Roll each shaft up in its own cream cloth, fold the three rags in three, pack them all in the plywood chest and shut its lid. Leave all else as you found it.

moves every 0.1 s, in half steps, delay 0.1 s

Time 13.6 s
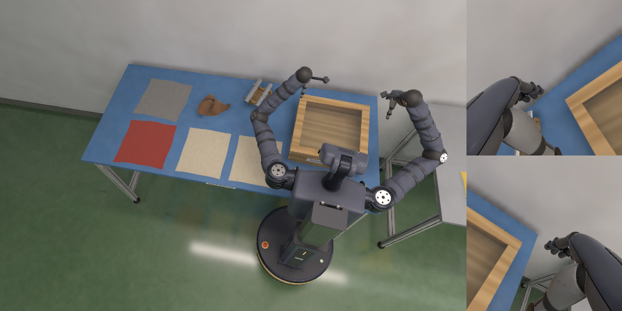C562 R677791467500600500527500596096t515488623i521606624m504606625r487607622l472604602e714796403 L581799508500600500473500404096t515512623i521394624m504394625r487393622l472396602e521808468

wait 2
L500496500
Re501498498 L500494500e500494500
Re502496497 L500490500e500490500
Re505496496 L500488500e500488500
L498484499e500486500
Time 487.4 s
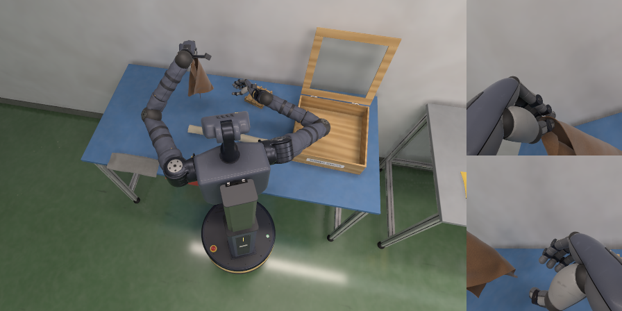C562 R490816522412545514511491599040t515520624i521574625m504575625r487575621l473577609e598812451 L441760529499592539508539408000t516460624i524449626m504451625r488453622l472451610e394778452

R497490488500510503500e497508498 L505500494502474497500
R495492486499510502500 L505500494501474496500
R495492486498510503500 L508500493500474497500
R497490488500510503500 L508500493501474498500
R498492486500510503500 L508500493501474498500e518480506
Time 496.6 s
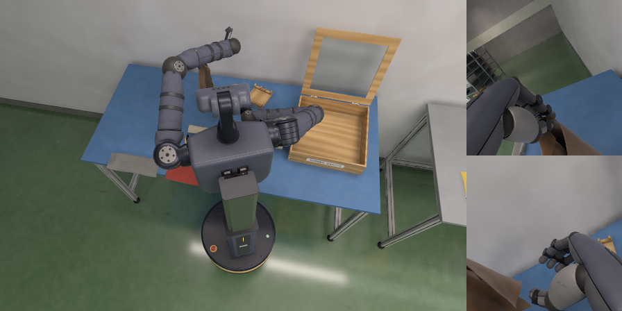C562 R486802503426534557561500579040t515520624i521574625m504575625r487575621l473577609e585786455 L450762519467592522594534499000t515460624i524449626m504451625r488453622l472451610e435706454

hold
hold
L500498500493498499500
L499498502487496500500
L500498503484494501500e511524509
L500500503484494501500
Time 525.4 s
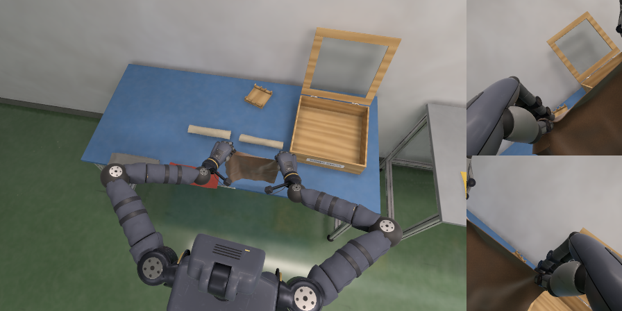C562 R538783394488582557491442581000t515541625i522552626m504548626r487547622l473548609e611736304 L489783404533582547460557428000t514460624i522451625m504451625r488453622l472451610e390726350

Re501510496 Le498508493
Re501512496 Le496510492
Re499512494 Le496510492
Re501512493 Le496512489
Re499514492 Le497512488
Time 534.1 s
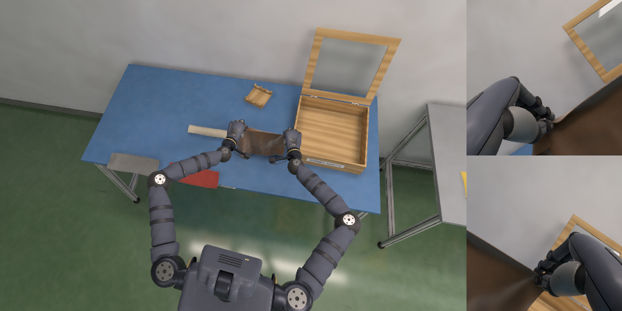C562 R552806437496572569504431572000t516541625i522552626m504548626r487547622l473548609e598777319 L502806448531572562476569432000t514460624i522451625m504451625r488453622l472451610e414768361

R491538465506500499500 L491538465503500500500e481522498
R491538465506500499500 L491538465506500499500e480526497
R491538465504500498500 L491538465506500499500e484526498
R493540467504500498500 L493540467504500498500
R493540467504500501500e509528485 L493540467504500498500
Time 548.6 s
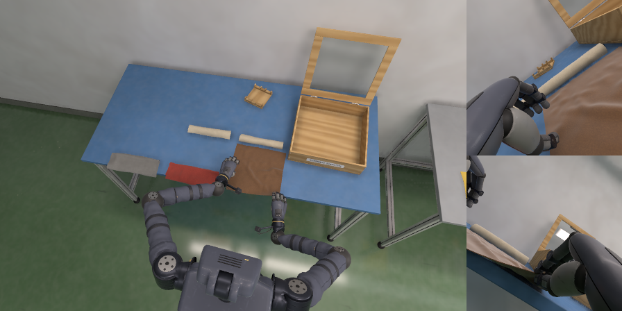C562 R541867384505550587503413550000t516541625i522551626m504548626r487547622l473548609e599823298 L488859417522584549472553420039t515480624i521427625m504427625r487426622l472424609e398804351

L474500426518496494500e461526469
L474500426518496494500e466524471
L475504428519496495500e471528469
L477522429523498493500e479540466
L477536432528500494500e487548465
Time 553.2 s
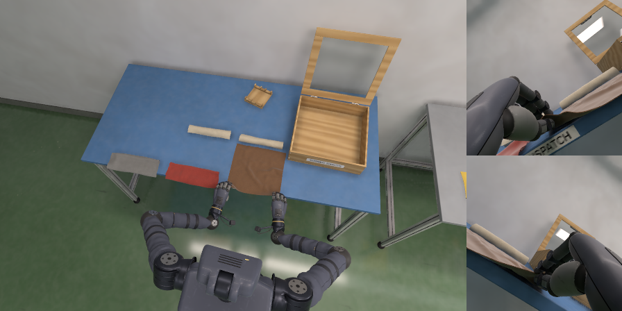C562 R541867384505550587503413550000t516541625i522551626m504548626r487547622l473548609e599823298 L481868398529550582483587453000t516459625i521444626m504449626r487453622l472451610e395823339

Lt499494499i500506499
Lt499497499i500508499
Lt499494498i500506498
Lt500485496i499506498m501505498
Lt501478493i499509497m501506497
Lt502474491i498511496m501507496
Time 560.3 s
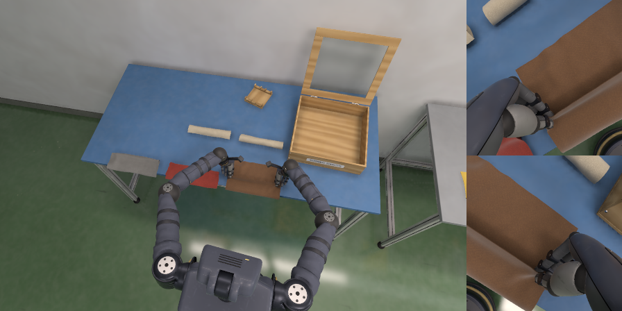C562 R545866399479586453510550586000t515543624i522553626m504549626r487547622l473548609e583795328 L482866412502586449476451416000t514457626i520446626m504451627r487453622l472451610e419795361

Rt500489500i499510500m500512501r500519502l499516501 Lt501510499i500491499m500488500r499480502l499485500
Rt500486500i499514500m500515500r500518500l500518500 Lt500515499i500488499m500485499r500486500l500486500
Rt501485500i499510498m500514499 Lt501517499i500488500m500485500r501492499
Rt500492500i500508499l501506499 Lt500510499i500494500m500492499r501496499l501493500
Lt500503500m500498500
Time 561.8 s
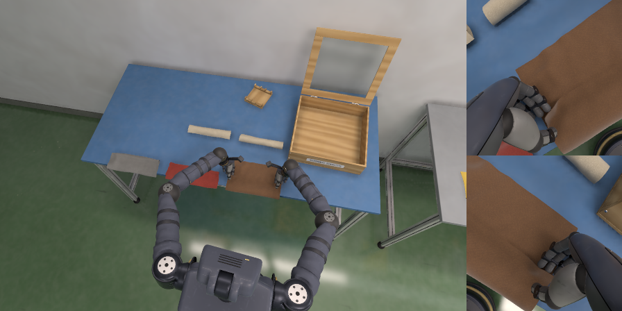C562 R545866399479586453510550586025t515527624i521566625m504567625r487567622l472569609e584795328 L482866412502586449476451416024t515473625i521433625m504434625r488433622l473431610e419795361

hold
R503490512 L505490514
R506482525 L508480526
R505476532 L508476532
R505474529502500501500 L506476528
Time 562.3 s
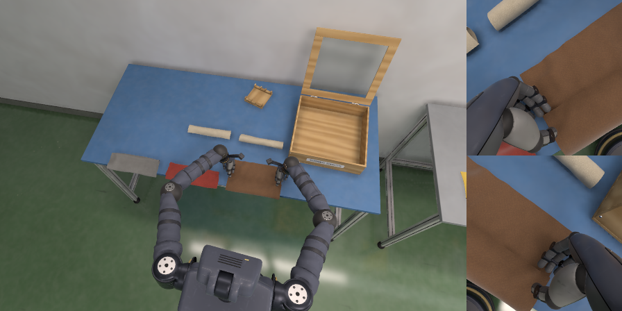C562 R546863404478586453510550586025t515527624i521566625m504567625r487567622l472569609e580794330 L483862417502586449476451416024t515473625i521433625m504434625r488433622l473431610e424793362

R504468518510500497500e507476501 L502468517508500499500e498476503
R504462505519502495500 L501462506518500496500
R501458496522502494500 L498458496524500496500
R498460493521500496500 L498460493521500496500
R498476496 L500476497512500497500
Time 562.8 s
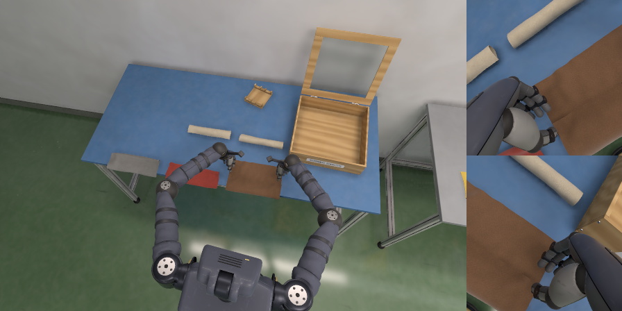C562 R546853406481593467512535593025t515527624i521566625m504567625r487567622l472569609e587787327 L484853419504593462475464410024t515473624i521433625m504434625r488433622l473431610e416787361

R500492500504500501500 L502492501
hold
hold
R497498485514500495500t500496500i500505500m500505500r500505500l500505500 L497496485515500497500t500504500i500496501m500496500r500496500l500496500
R495494468529500492500t500487500i500513500m500513500r500512500l501512500 L493494467531500493500t500513500i500488501m500487500r500489500l500487500
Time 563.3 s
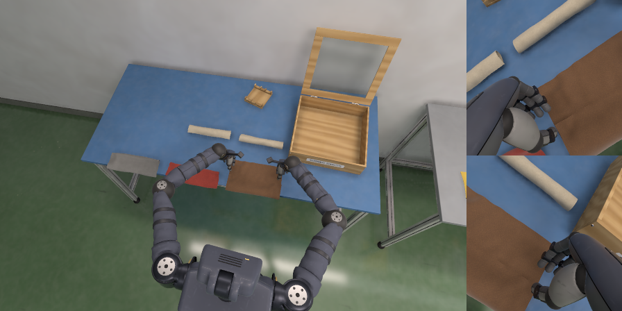C562 R546852406482595473513530595026t515526624i521567625m504567625r487568622l472569609e591787325 L484852419505595468475470408025t515473625i521433625m504433625r488433622l473431610e412786361

R492490458535500491500t500488500r500512500 L492492458535500491500i500488500r500489500
R491490460533500493500l500508500 L495492458533500493500r500491500e445494483
R491494463533500493500 L495496461533500493500e451496482
R493498464533500493500 L495496464532500492500
R491500463533500493500e528514464 L495498464532500492500
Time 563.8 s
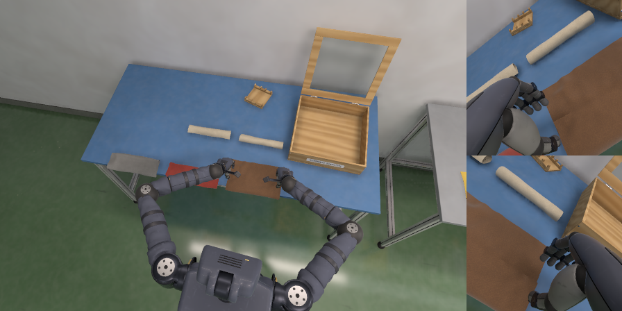C562 R544850396489599505514496599050t515514624i521579625m504579625r487580622l472581609e603787313 L482850409512599500474503404050t515485624i521421625m504421625r488420622l473419610e396786355

R492500461533500493500e524518466 L494500462533500493500
R492508461533498493500 L492508461535500491500
R493518464535500491500 L493518464535500491500
R491522465535500491500 L491522465533500493500
R491524465533500493500 L493524464535500494500
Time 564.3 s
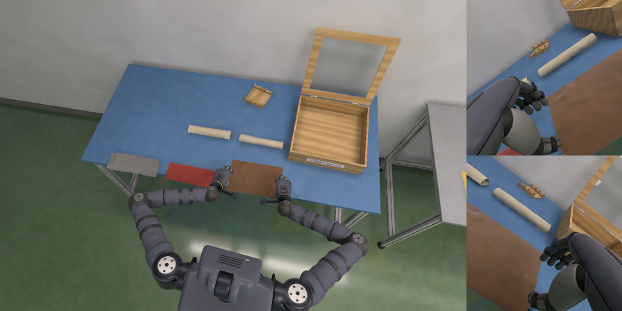C562 R542853387495593537512464593050t515514624i521579625m504579625r487580622l472582609e608797304 L481852400518593532475536410050t515486624i521421625m504421625r488420622l473419610e388796348

R493524464533500493500 L493524464535500494500
R493524464535500491500e497548475 L491526463535500491500e491548475
R493526464535500491500e493546479 L490526464535500491500
R493528467535500491500 L491526465535500494500
R492530468535500491500 L492532468535500494500
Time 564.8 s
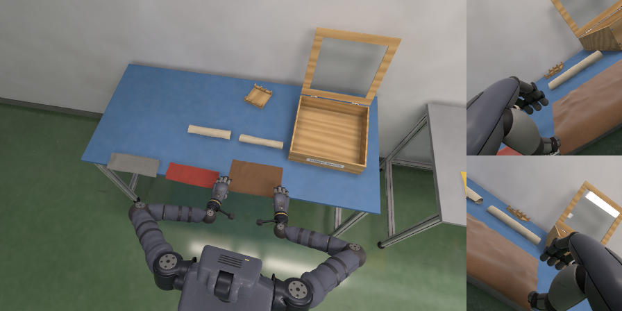C562 R541858378501576564509436576050t515514624i521579625m504579625r487580622l472582609e608810297 L479858390524576560478564426050t515486624i521421625m504421625r488420622l473419610e386810342

R495534471535500491500 L494536472533500493500
R496546482531500493500 L496546482531500493500
R498556493526502492500e469546501 L498554493528500494500e527546488
R500560497525502494500e464544507 L500560497526500495500e535544491
R498554499522500494500 L500556500524500496500
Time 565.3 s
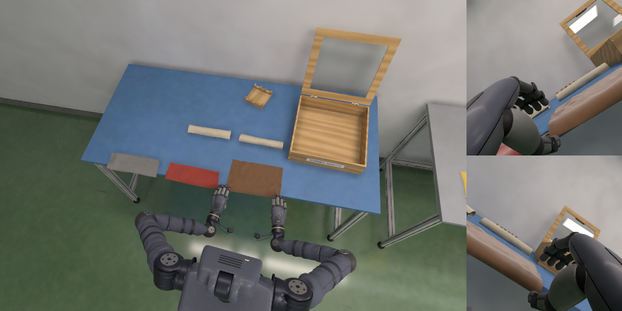C562 R540870374505555583505417555050t515514624i521579625m504579625r487580622l472582609e601823295 L478870387528555579482583448050t515486624i521421625m504421625r488420622l473419610e391823337

R498534499514500495500 L501534498
L500510497503500500500
R501500498500500500500
hold
hold
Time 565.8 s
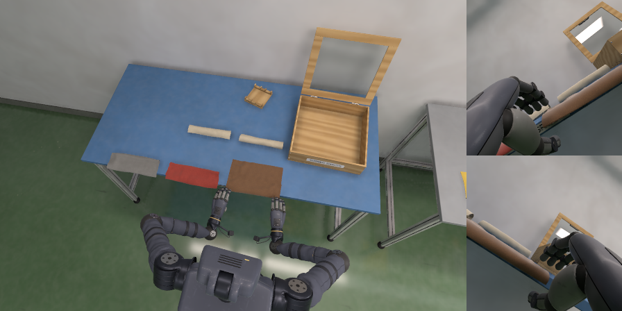C562 R540874374505550586503413550050t515514624i521579625m504579625r487580622l472582609e598827295 L478874386529550582483586453050t515486624i521421625m504421625r488420622l473419610e394826336

hold
R502500501 L500498503
hold
hold
hold
R503498510 L503500510
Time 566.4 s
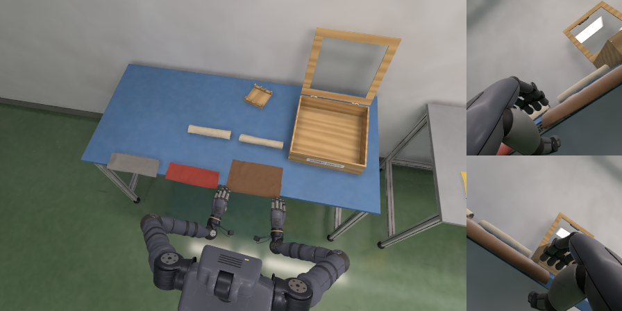C562 R540874374506550586503414550050t515514624i521579625m504579625r487580622l472582609e598827295 L479874387529550581483586452050t515486624i521421625m504421625r488420622l473419610e394826336

R505498519 L504500518
R504500524 L504500524
R504500524 L504500524
R506500522 L506498522
R504498521 L507498521
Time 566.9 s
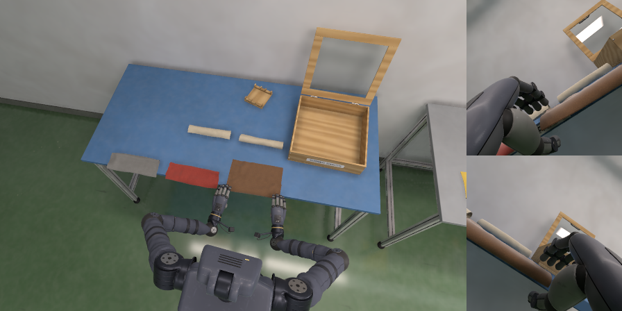C562 R541874380506550586503414550050t515514624i521579625m504579625r487580622l472582609e597826297 L479874392528550582483586452050t515486624i521421625m504421625r488420622l473419610e395826337

R506498522 L506498522
R506498522 L504498524
R506498522e495494514 L506498522e511494511
R504496521e496492515 L504496521
R501490511 L501490511
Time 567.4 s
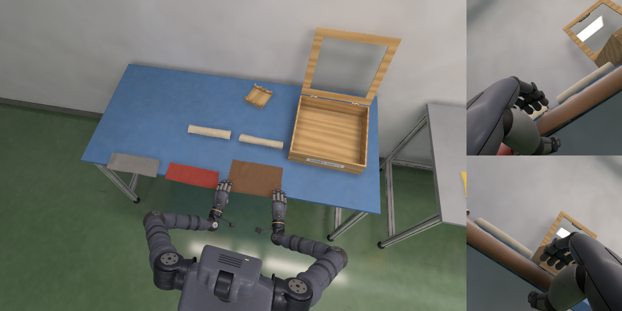C562 R542874386506550586503413550050t515514624i521579625m504579625r487580622l472582609e596825300 L481873398529550581483586452050t515486624i521421625m504421625r488420622l473419610e398824340

R500482500 L500482500
R499478492 L499476492
R499478492 L497478490
R500480500 L500480500
R501482508 L501482508
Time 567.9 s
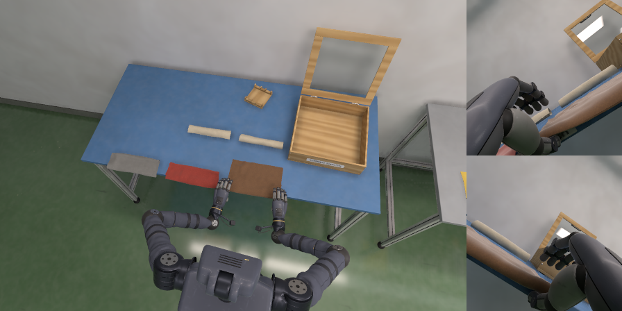C562 R542869385506550586503414550050t515514624i521579625m504579625r487580622l472582609e598823299 L481869398528551581483586452050t515486624i521421625m504421625r488420622l473419610e395822340

R502490507 L502490507
hold
R500498500
hold
hold
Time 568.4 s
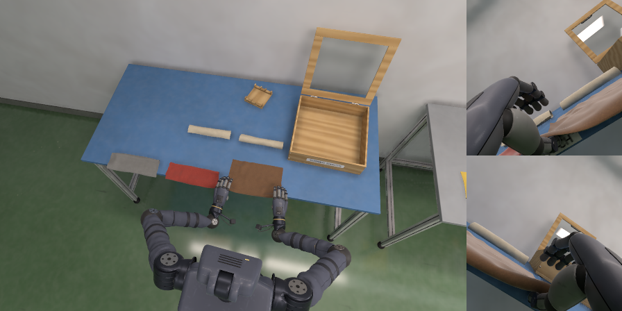C562 R543867387506550586503414550050t515514624i521579625m504579625r487580622l472582609e599822299 L481867399528551581483586452050t515486624i521421625m504421625r488420622l473419610e395822340

hold
R498504493t500506500i500495500m500495500r500495500l500496500 L498502493t500494500i500505500m500505500r500505500l500503500
R497506488 L497504488
R499504489i500495500m500495500r500495500l500496500 L497504490t500494500i500505500m500505500r500505500
Rt500504500i500495500m500495500r500495500l500496500 Lt500495500i500504500m500505500r500505500l500503500
Rt500503500i500495500m500495500r500495500l500495500 Lt500496500i500504500m500505500r500505500
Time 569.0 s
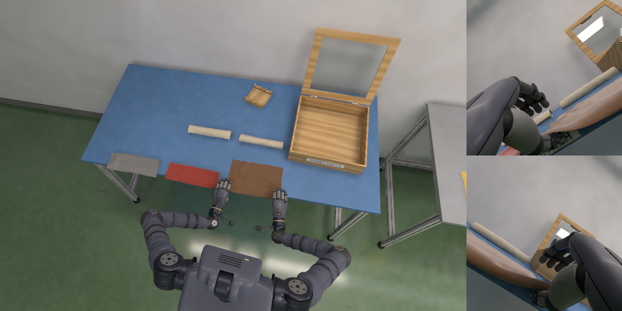C562 R542868385506550586503413550040t515520624i521574625m504574625r487575622l472577609e599823298 L481867398529550582483586452039t515480625i521426625m504426625r488425622l473421610e395822340

Rt500503500i500495500m500495500r500495500 Lt500496500i500504500m500505500r500505500l500503500
Rt500504500i500495500m500495500r500495500l500495500 Lt500496500i500504500m500505500r500505500l500503500
Rt500504500i500495500m500495500r500495500l500495500 Lt500495500i500504500m500505500r500505500l500503500
Rt500504500i500495500m500495500r500495500l500495500 Lt500495500i500504500m500505500r500505500l500503500
Rt500504500i500495500m500495500r500495500l500495500 Lt500495500i500504500m500506500r500505500l500504500
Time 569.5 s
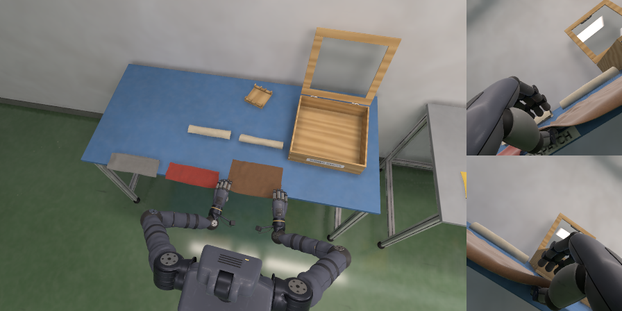C562 R542868385506550586503414550026t515525624i521566625m504566625r487566622l472570609e599823298 L481867398529550581483586452025t515473625i521432625m504434626r488433622l473426610e395822339

Rt500504500i500495500m500495500r500495500l500495500 Lt500495500i500504500m500506500r500505500l500504500
Rt500504500i500495500m500495500r500495500l500495500 Lt500495500i500504500m500506500r500505500l500504500
Rt500504500i500494500m500495500r500495500l500494500 Lt500495500i500504500m500506500r500506500l500505500
Rt500504500i500494500m500495500r500495500l500494500 Lt500495500i500504500m500506500r500506500l500505500
Rt500505500i500494500m500495500r500495500l500494500 Lt500495500i500505500m500506500r500506500l500506500
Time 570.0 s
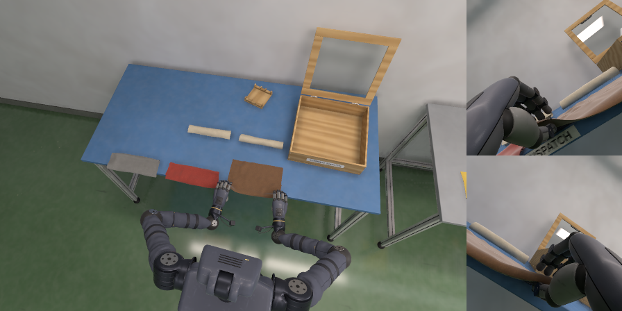C562 R542868385506550586503414550015t515530624i521559626m504559625r487560622l472563609e599823298 L481867398529550581483586452012t515467625i521438625m504442626r488440622l472432610e395822339

Rt500505500i500494500m500495500r500494500l501494500 Lt500495500i500505500m500506500r500506500l500506499
Rt500505500i500494500m500495500r500494500l501494500 Lt499495500i500505500m500506500r500506500l500506500
Rt500505500i500493499m500495500r500494500l500494500 Lt499495500i500505500m500506500r500506500l500506500
Rt499505500m500495500r500494500l500494500 Lt500493499i500505500r500505500l500505500
Rt499506500m500495500 Lt500492499i500506500l500506500
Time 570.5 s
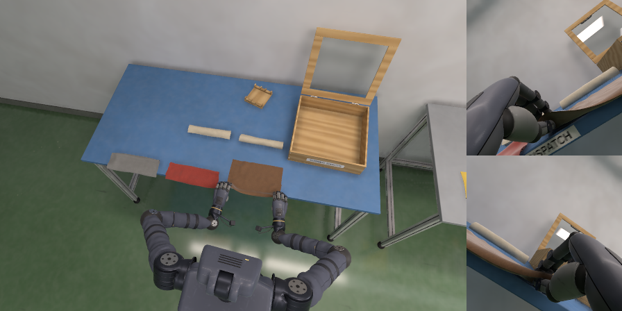C562 R542868385506550586503414550000t515536625i521551626m504551626r487550622l472552610e599823298 L481867398529550581483586452000t515462626i521445626m504450627r487451622l472442610e395822340

Rt500506498i500496498m500499499 Lt500495499i500506499l500506500
Rt502514496i499491497m500497498 Lt499497499i500508498l500506500
Rt503520493i499488496m501494497 Lt500489496i499506498m501505497l501505500
Rt503523492i498488495 Lt500482493i499509496m501506496
Rt503522492i498488495 Lt501476491i499511495m501507496
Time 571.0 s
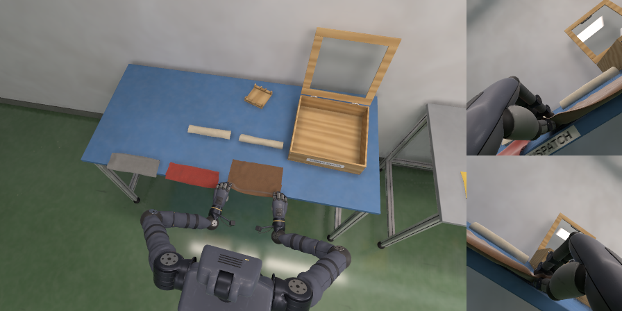C562 R542868385506550586503414550000t514537625i522549625m504550626r487547622l472549610e599823298 L481867398529550581483586452000t516462626i521449626m504452627r487453622l472450610e395822340

hold
hold
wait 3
R497492488497500500500 L496492489497500500500
R494484478494500501500 L494484478494500501500
R495480474493500502500e516484492 L492480474494500501500e483486499
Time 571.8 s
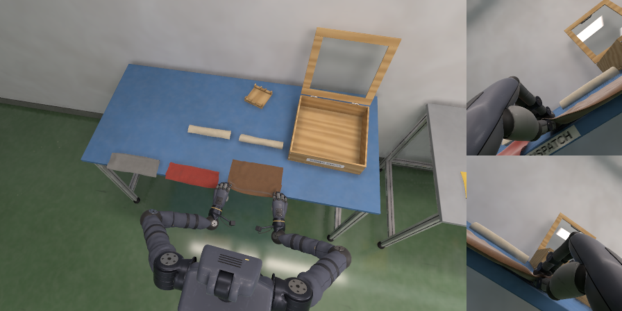C562 R542867383506552585503414551000t514537625i522549625m505550626r487547622l472549610e600822297 L480866396528552581483585451000t516462626i522450625m504453626r487453622l473451610e393821339

R495480474493500502500 L492480474493500502500
R494480475493500502500 L494480475493500502500
R494480475492500501500 L494480475492500501500
R497476478489500501500 L494476478489500501500
R495472481486500505500 L495472481485500503500
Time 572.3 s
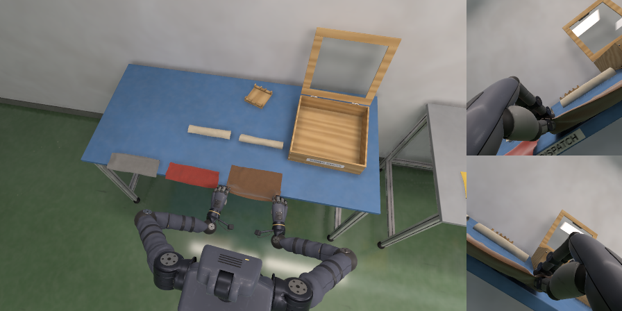C562 R541862376505558581505419558000t514537625i522549625m505550626r487547622l472549610e605818294 L478861389528558577482581445000t516462626i522450626m504453626r487453622l473451610e387818338

R496472482484500505500 L496472482485500503500
R495472484485498503500 L498472483485500503500
R497470485485500503500e516472499 L497472485484500505500e487472507
R497472485485500503500 L497472485485500503500
R497484490489500501500 L497482490490500503500
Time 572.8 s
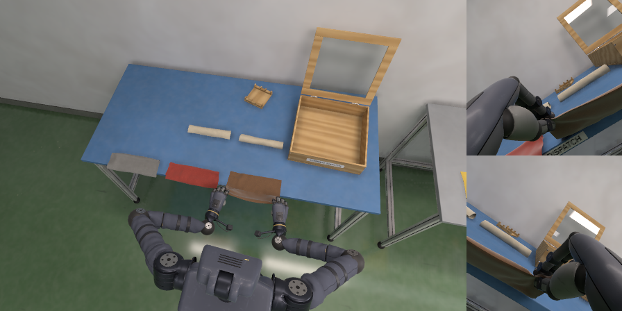C562 R540854371502569572507428569000t514537625i522549625m505550626r487547622l472549610e609811293 L477854384525570567479572433000t516462626i522450626m504453626r487453622l473451610e383811338

hold
hold
hold
hold
hold
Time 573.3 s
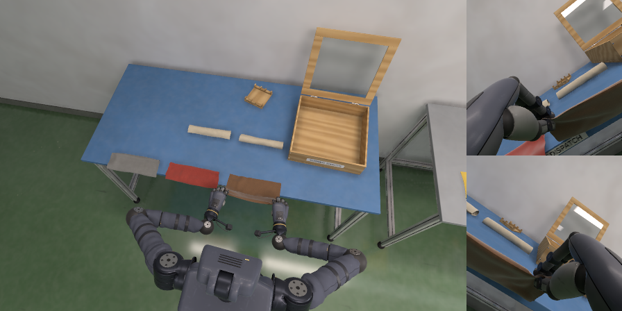C562 R539853370502572569507431572000t514537625i522549625m505550626r487547622l472549610e609811293 L477852383525572565479570431000t516462626i522450626m504453626r487453622l473451610e383810339

hold
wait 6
R504492511488500503500 L501494511488500503500
R507488523475500506500 L504488524474500505500
R506486528469500507500 L505486526469500507500
R506486525469500507500 L506486525469500507500
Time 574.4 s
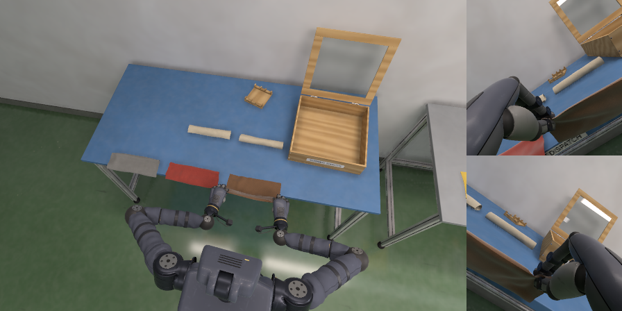C562 R540852374500582558509442581000t514537625i522549625m505550626r487547622l472549610e610806295 L478851386523582553477558422000t516462626i522450626m504453626r487453622l473451610e382806341

R506486525469500507500 L506486525469500507500e507458523
R506488525469500507500e502458524 L506488525469500507500
R506494525469500507500e499460524 L505494526469500507500
R506500525469500507500e496464525 L505500526469500507500
R506504528469500507500 L505504526469500507500
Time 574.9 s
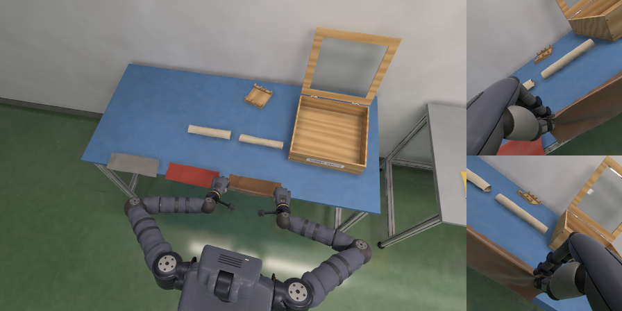C562 R541850380495594532512469594000t514536625i522549625m505550626r487547622l472549610e610796301 L479850392518595528474531409000t516462626i522450626m504453626r487453622l473451610e385795347

R506504528469500507500 L508504526469500507500
R506504528471500508500 L506504528469500507500
R506504525471500508500 L506504528469500507500
R506506525469500507500 L505506526471500508500
R506508528469500507500 L506508525471500508500
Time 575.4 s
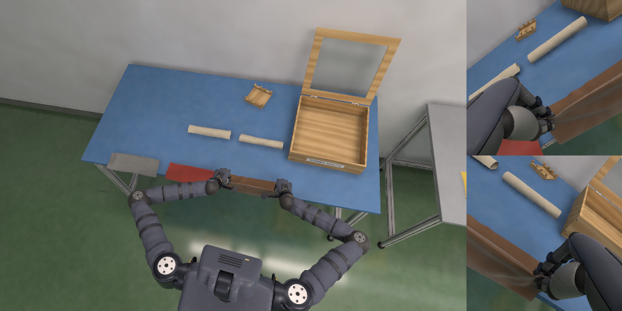C562 R543852386489599504513497599000t514536625i522549625m505550626r487547622l472549610e607790309 L480851399512599500473503404000t516461626i522450626m504453626r487453622l473451610e392789352

R505514526469500507500 L506514525469498507500
R504520524469500507500 L506520525471498505500
R507526523471500505500e470494535 L504526524471500505500
R507530523471500505500 L504530524469500507500e546500518
R506532522471502508500 L506532522469500507500
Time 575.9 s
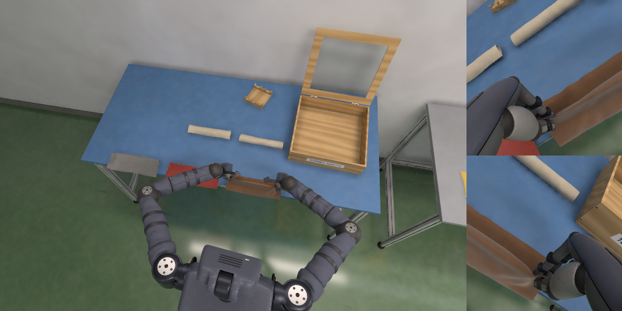C562 R544858392483596476512526596000t514536625i522549625m505550626r487547622l472549610e599788318 L481857405507595471474474407000t516461626i522450626m504453626r487453622l473451610e402788357

R506532522471502508500 L506532522471500508500
R506532522471500505500 L504532521471500508500
R504530521472500506500 L504528521472500506500
R501518511484500505500 L503518512483500502500
hold
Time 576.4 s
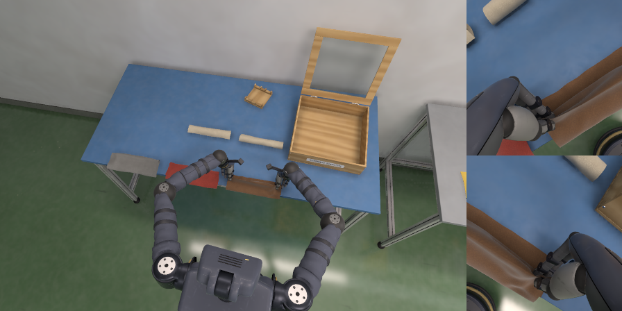C562 R545865396478585453510550586000t514536625i522549625m505550626r487547622l472549610e587793326 L483865409502586448476450417000t516461626i522450626m504453626r487453622l473451610e417793361

L498498499502500501500
R500498497501500498500
hold
hold
hold
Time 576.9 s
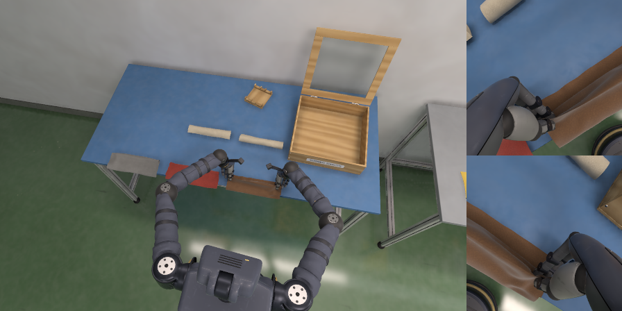C562 R545865396478586453511550586000t514536625i522549625m505550626r487547622l472549610e587793326 L482865409502586449476450416000t516461626i522450626m504453626r487453622l473451610e417793361

R500498500
hold
R499492494507500498500 L498492493507500498500
R497482485518500496500 L497480485518500496500
R496472476526500495500 L494472475526500495500
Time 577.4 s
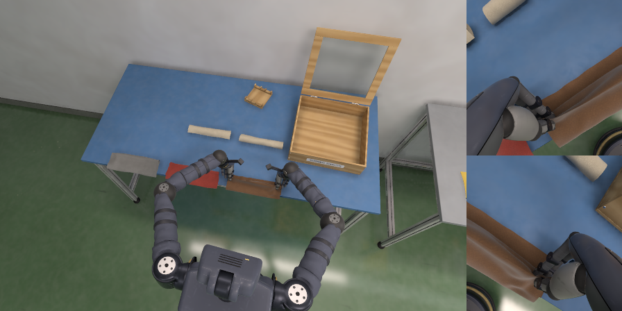C562 R545864395480589459511544589000t514536625i522549625m505550626r487547622l472549610e591792324 L482863408503589454476456413000t516461626i522450626m504453626r487453622l473451610e412792360

R495466471529500495500 L495468471529500492500
R495468471529500492500e543476465 L495468471529500492500e447478487
R494472472529500492500e536478467 L494470475528500494500e448478485
R492474474529500495500 L492474474528500494500e457488484
R494476472529500495500 L492478471529500495500e458494482
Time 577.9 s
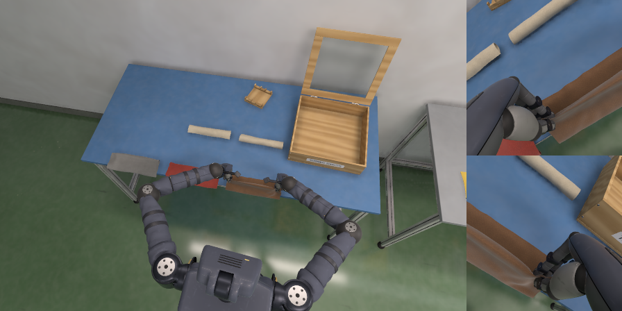C562 R543856389485597483513519597000t514537625i522549625m505550626r487547622l472549610e601787316 L481856402508597478474480405000t516461626i522450626m504453626r487453622l473451610e400787357

R493478469531500493500 L495478468531500493500
R494484465529500492500 L493482467531500493500
R493484467529500492500 L493484467531500493500
R492484468531500493500 L492486468531500493500
R493494477524500496500 L494496475523500493500
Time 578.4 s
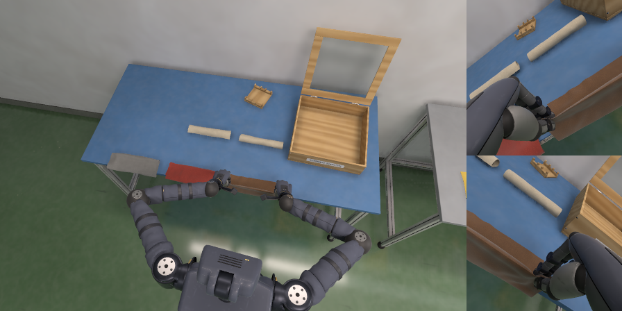C562 R542850381491598515513487598000t514537625i522549625m505550626r487547622l472549610e609789305 L479850394514599510474513404000t516462626i522450626m504453626r487453622l473451610e388789350

R497514488512500497500 L499512489512500497500
R500528500 L502528501
R502536507497500500500 L501536508497500500500
R501528508e495506506 L502528507
R500512503e495500506 L500512503
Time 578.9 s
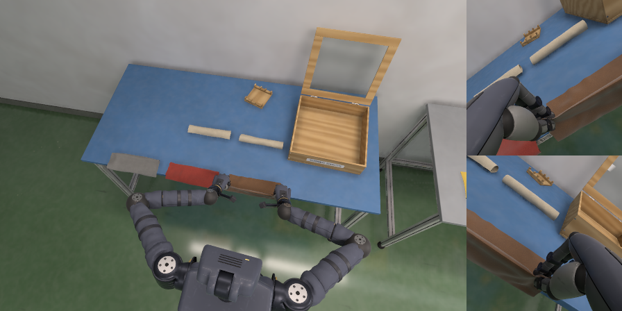C562 R542856380492598519513482598000t514537625i522549625m505550626r487547622l472549610e609793304 L479856394515598514474518405000t516462626i522450626m504453626r487453622l473451610e388793349

R500500500
hold
hold
hold
hold
